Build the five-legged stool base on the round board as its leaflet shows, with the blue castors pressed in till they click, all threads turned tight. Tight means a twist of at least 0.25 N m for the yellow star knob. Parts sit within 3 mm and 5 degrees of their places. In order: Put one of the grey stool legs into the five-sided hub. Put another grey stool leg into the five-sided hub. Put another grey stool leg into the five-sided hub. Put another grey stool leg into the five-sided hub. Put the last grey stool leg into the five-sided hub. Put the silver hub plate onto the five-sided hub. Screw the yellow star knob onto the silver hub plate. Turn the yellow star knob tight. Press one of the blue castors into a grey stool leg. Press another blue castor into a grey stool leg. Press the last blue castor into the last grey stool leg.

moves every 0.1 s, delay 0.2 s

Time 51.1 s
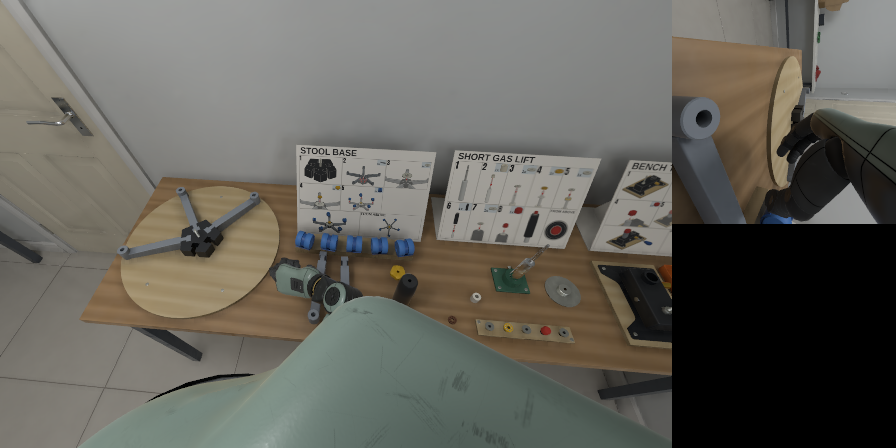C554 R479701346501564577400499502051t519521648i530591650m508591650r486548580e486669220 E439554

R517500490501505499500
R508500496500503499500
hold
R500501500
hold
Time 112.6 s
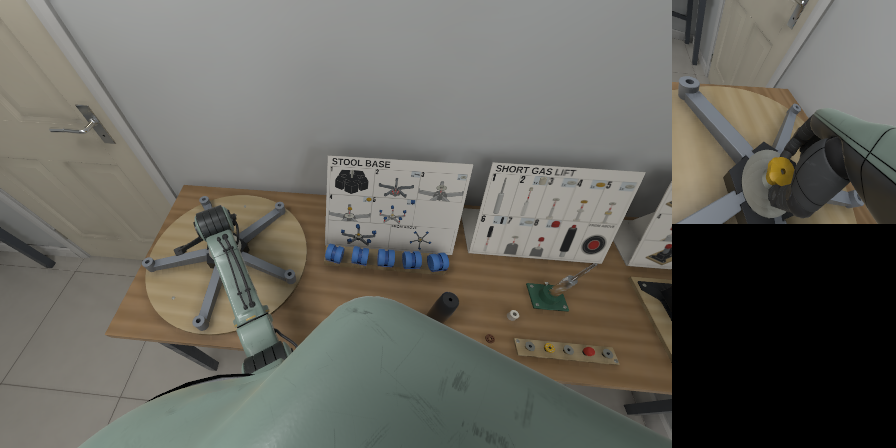C554 R415698371499600499464500593021t518528648i521584649m508552583r487549574e471661271 E439554

R500500500500533499500
R500500500500534499500m500501497r500501497
R500500500500536500500
R500500500500536499500
R500500500500536499500t506531491m500501499r500502498
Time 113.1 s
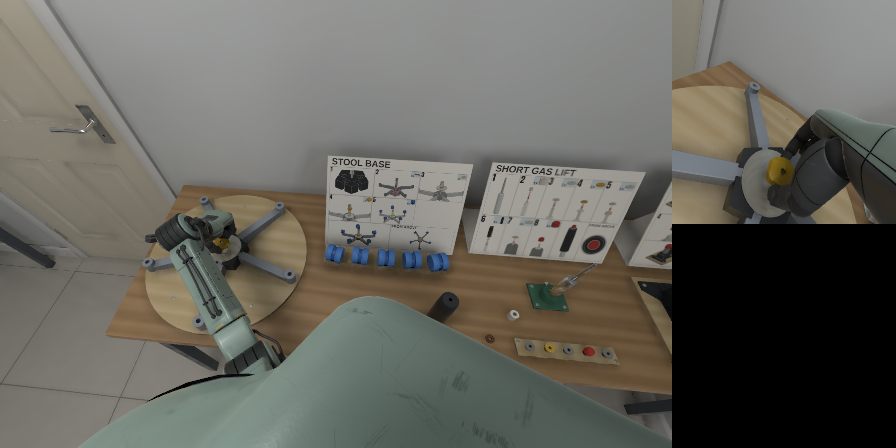C554 R415698371499600500527500596021t519528648i520584649m508552577r487550569e461658274 E439554

R499500500499536499500
R500499500499536499500
R500499500499536500500
R499500501499534500500
R499500501499532500500
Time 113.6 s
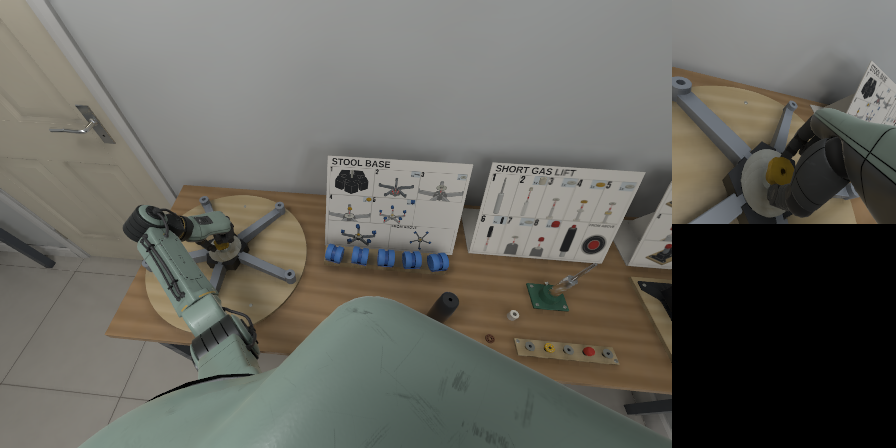C554 R415698371499600501582500557022t519528648i520584649m508554576r486552567e448646286 E439554

R500499500499528500500
R500499500499523500500
R500500501499521500500
R500499500499517500500
hold
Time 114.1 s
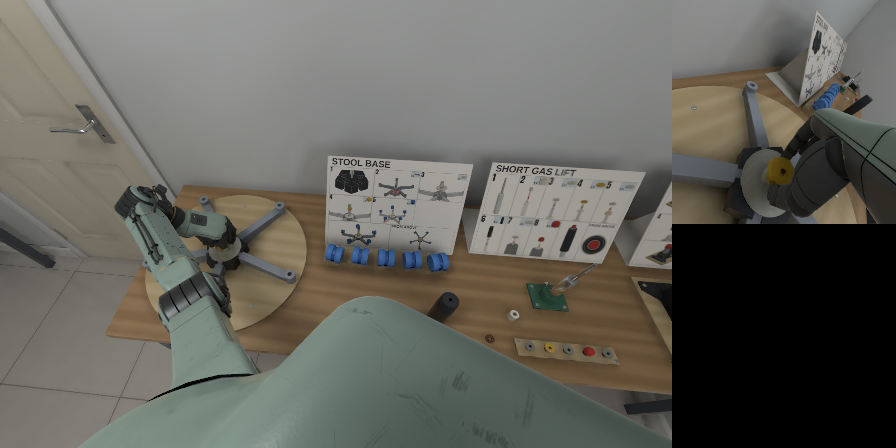C554 R415698371500600501600500507022t519528648i520584649m508554576r486552567e439628299 E439554

hold
hold
Rt504524494i503478495
R500498501500499500500t501508499i501493499
R500499501500491500500t500499500i500501500
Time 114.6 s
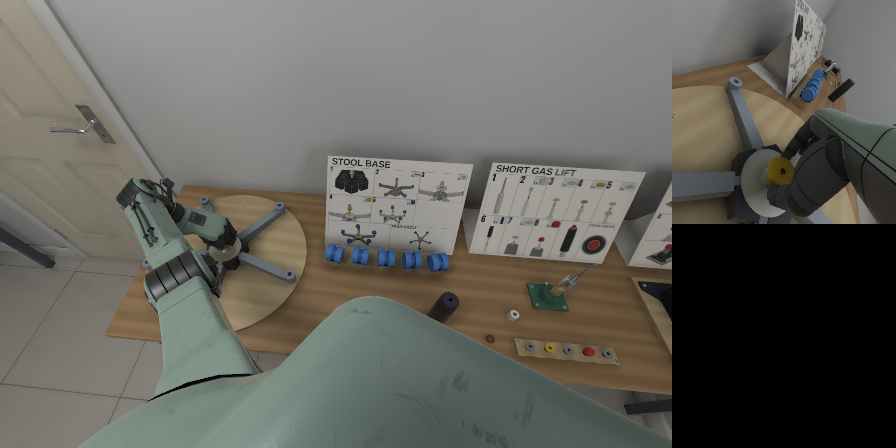C554 R415698371500600500600500496022t519528648i520584649m508554576r486552567e437624302 E439554

R500499500500482500500
R500500500500478500500t500499500
R500501499500477500500i501500500
R500501499500473500500t499498500i500502500
R500501499500469500500t499492500i500507500m500499504r500498504
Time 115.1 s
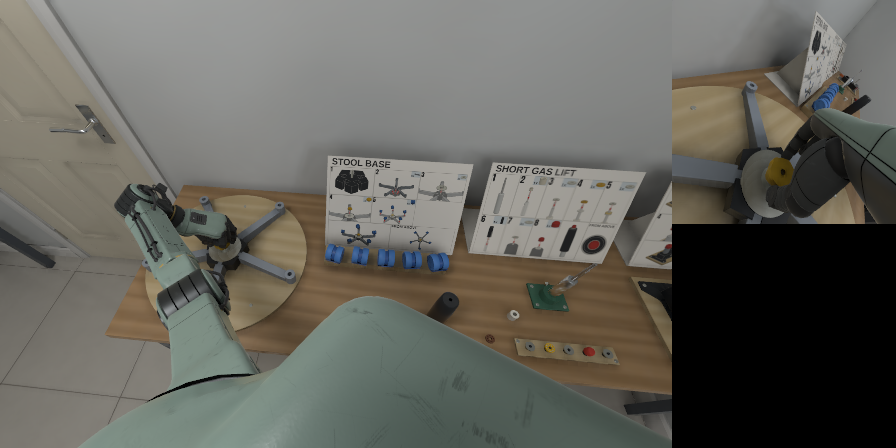C554 R415698371500600500597500523026t520525649i520587650m508554576r486552567e442637293 E439554

R501501499501465500500t500491499i500508500m500499508r500498506
R501501500501462500500t501495500i500504500m500498509r500499506
R501501500500461500500t501499500m500500507r500499507
R500500500500460501500m500500505r500499506
R500501499501461501500t500501500m500501504r500498505
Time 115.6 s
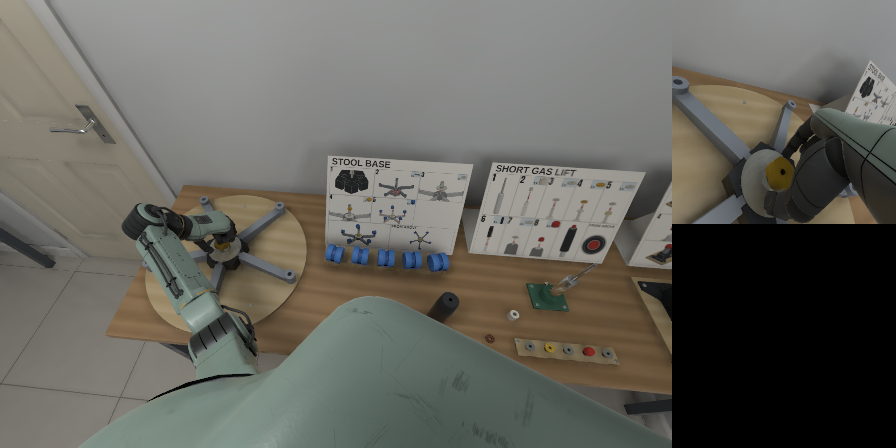C554 R415698371500600499564501577036t519517648i520594650m508552585r487550573e455653279 E439554

R500501499501464501500r500499503
R500500500500466501500
R500500501500466501500
R500501500500467501500
R500501500500471502500
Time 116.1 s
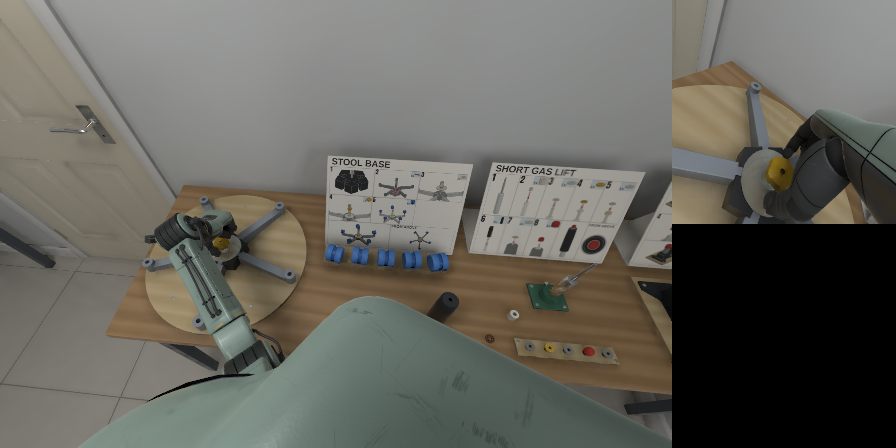C554 R415698371501600499499501600036t520518649i520594650m508553589r487548579e467661272 E439554

R500500501500482502500
hold
hold
hold
R500502499t500501500i500499500
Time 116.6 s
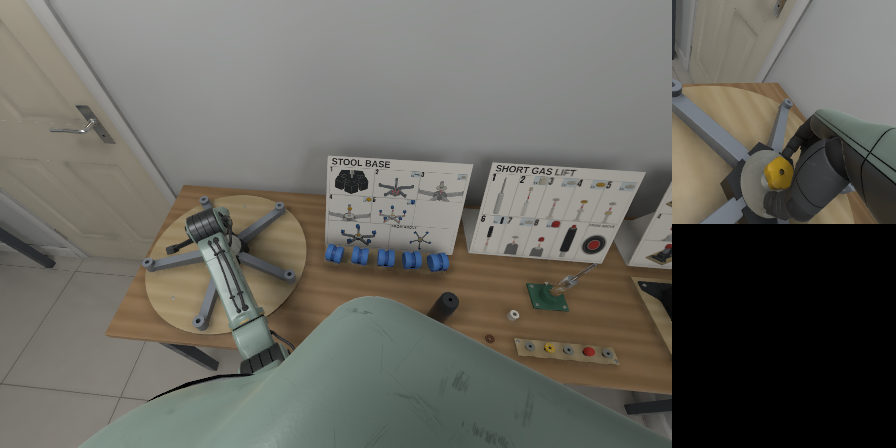C554 R415698371500600500464500593036t520518649i520594650m508553589r487548579e471661272 E439554

R500503499t500505500i500495500
hold
Rt500504500i500496500
Rt500504500i500496500
Ri500496500
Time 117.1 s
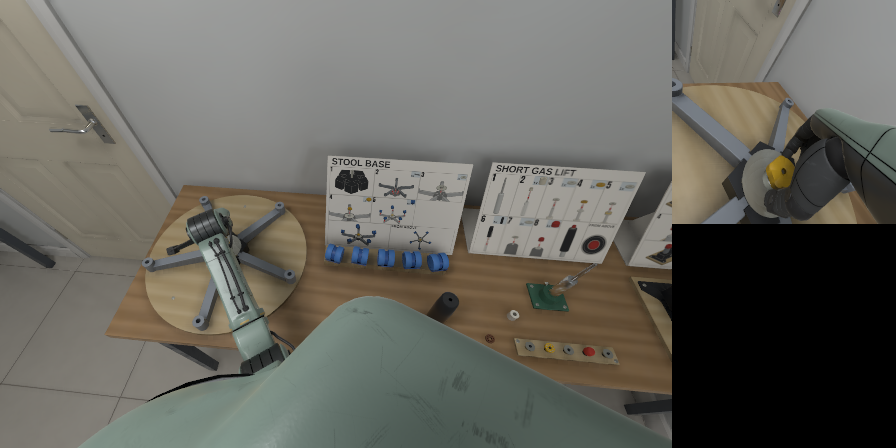C554 R415699371499600500465500594030t520522649i520590650m508553589r487548579e471662271 E439554

Rt500504500i500496500
R500500500500502500500t500504500i500496500
R500500499500514500500t500504500i500501500
R500500499500526500500t500510498i501490498m500500499r500500499
R499500500500531499500t502521495i503478495m500499496r500500496
